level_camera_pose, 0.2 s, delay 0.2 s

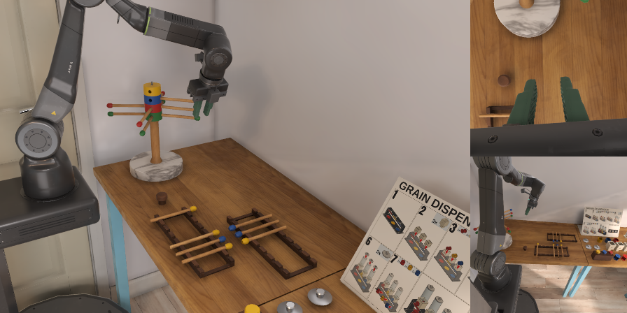R -92 512 1353, -23 91 33, 83 0 56, 26. Camera 800, 1 44 90, 100 -2 0
R477628588477591533583500556026

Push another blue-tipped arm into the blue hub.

R487644571497591540600500508026
